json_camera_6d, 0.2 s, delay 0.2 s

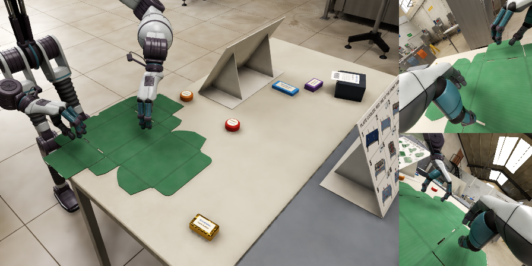R -434 -1 1183, 51 77 37, 79 -24 -57, 35, tips 21 30 153, 30 85 155, 6 86 154. L -196 -62 1276, -4 80 60, 4 -60 80, 81, tips 22 -7 153, 30 -109 155, 6 -109 154. Base. Camera 1618, 0 -77 -63
{"right": {"position": [-0.434, -0.001, 1.183], "rotation": [0.349, -0.583, 0.734, 0.786, -0.245, -0.568], "gripper": 0.035, "thumb": [0.021, 0.030, 0.153], "index": [0.030, 0.085, 0.155], "middle": [0.006, 0.086, 0.154]}, "left": {"position": [-0.196, -0.062, 1.276], "rotation": [-0.998, -0.056, 0.013, 0.044, -0.602, 0.797], "gripper": 0.081, "thumb": [0.022, -0.007, 0.153], "index": [0.030, -0.109, 0.155], "middle": [0.006, -0.109, 0.154]}, "base": [0.000, 0.000, 0.000]}

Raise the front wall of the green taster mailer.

{"right": {"position": [-0.468, -0.056, 1.249], "rotation": [0.388, -0.572, 0.723, 0.690, -0.340, -0.639], "gripper": 0.035, "thumb": [0.022, 0.030, 0.153], "index": [0.030, 0.085, 0.155], "middle": [0.006, 0.085, 0.154]}, "left": {"position": [-0.266, -0.033, 1.254], "rotation": [-0.854, -0.500, 0.142, 0.451, -0.577, 0.681], "gripper": 0.082, "thumb": [0.022, -0.007, 0.153], "index": [0.030, -0.109, 0.155], "middle": [0.006, -0.109, 0.154]}, "base": [0.000, 0.000, 0.000]}
